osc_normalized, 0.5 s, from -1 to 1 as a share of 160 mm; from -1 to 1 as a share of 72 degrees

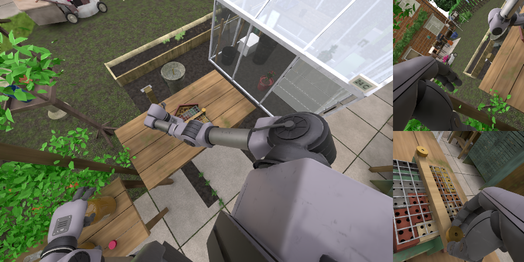R 475 -302 117, 1 0 -100, -95 -32 -1, 22, tips 14 28 124, 22 66 125, 5 64 125, -12 43 56, -28 40 51. L 480 200 422, 34 -2 -94, -63 74 -24, 72, tips 15 -4 124, 24 -90 126, 5 -90 125, -11 -40 66, -27 -38 59. Base. Head -60 69. Camera 188 -49 954, 18 -31 -93, -87 -50 0

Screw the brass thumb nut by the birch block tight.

[0.000, -0.001, 0.002, -0.002, 0.005, -0.007, 0.46, -0.013, -0.112, 0.027, 0.007, 0.052, 0.012, 0.000, 0.054, 0.017, 0.000, 0.000, 0.000, 0.000, 0.000, 0.000, 0.000, 0.000, 0.000, 0.000, 0.000, 0.000, -0.49, 0.000, 0.000, 0.000, 0.000, 0.000, 0.000, 0.000, 0.000, 0.000, 0.000, 0.000, 0.000, 0.000, 0.000, 0.000, 0.000, 0.000, 0.000, 0.000, 0.000]
